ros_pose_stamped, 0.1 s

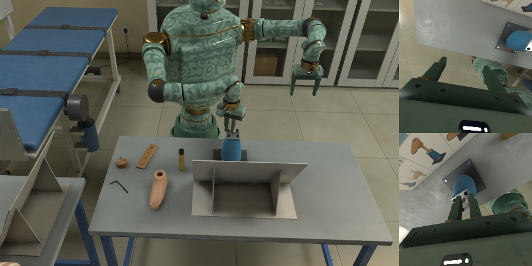R 499 -58 931, 0 1 -100, -72 -69 -1, 17. L 541 261 1063, 1 0 -100, -43 -90 0, 85. Base. Camera 1544 -666 1868, -71 32 -62, 40 92 1
right_pose: {position: {x: 0.4993, y: -0.0584, z: 0.9307}, orientation: {x: -0.920, y: 0.393, z: 0.000, w: 0.003}}
right_gripper: {position: 0.0165}
left_pose: {position: {x: 0.5410, y: 0.2608, z: 1.0626}, orientation: {x: -0.976, y: 0.219, z: -0.004, w: 0.001}}
left_gripper: {position: 0.0849}
base: {forward: 0.0000, left: 0.0000, turn_left: 0.000}

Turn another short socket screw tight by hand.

right_pose: {position: {x: 0.4988, y: -0.0579, z: 0.9304}, orientation: {x: -0.990, y: 0.141, z: -0.002, w: 0.001}}
left_pose: {position: {x: 0.5409, y: 0.2609, z: 1.0627}, orientation: {x: -0.976, y: 0.219, z: -0.004, w: 0.001}}
base: {forward: 0.0001, left: 0.0001, turn_left: 0.000}
